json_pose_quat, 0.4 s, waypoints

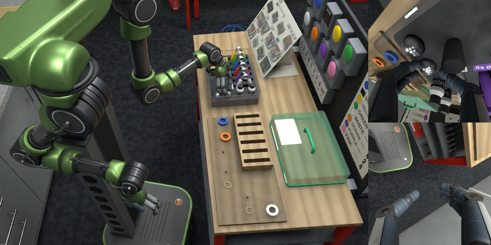R 170 -225 957, 35 -2 -94, 94 -4 35, 40, tips 0 -29 145, 12 28 146, -12 28 146. L 369 455 922, 30 -33 -89, 31 92 -24, 38, tips 0 27 145, 12 -27 147, -12 -28 146. Base. Camera 468 -673 2077, -18 60 -78, 98 21 -6
{"right": {"position": [0.170, -0.225, 0.957], "rotation": [0.128, 0.712, 0.679, 0.122], "gripper": 0.040, "thumb": [0.000, -0.029, 0.145], "index": [0.012, 0.028, 0.146], "middle": [-0.012, 0.028, 0.146]}, "left": {"position": [0.369, 0.455, 0.922], "rotation": [0.177, 0.134, 0.964, -0.148], "gripper": 0.038, "thumb": [0.000, 0.027, 0.145], "index": [0.012, -0.027, 0.147], "middle": [-0.012, -0.028, 0.146]}, "base": [0.000, 0.000, 0.000]}

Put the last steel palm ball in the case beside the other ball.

{"left": {"position": [0.365, 0.457, 0.935], "rotation": [0.175, 0.134, 0.964, -0.148], "gripper": 0.041, "thumb": [0.000, 0.031, 0.145], "index": [0.012, -0.030, 0.147], "middle": [-0.012, -0.030, 0.146]}}
